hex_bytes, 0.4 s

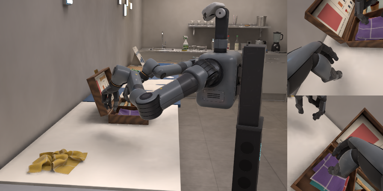R -57 429 1851, -1 100 -1, -100 -1 -7, 33, tips 17 22 123, 26 71 124, 6 72 125, -13 40 67. L -160 428 1667, 1 100 1, 65 0 -76, 33, tips 17 -22 124, 26 -72 125, 6 -72 125, -13 -41 67. Base. Camera 1415, 0 21 98, 100 -1 0

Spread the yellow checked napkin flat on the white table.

800800800800800800A788008008008008008008008008008008008007FB804802800800800A7A800800800800800800800800800800800800800800877
